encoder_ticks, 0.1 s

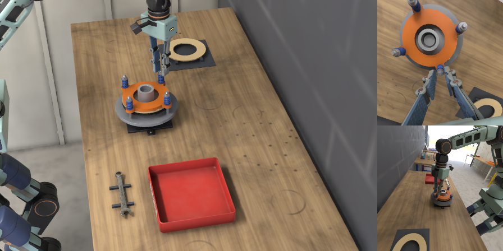R joints 12 35 27 80 -16 69 157, 585 56 146, 0 0 -100, -64 76 0, 22. Torso joints 328. Base. Camera 363 -1563 1231, 14 76 -63, 98 -19 -1
2185,2444,2358,2960,1864,2834,3831,22,328,0,0,2048

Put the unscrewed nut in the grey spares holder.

2166,2439,2327,2959,1884,2832,3941,22,328,0,0,2048
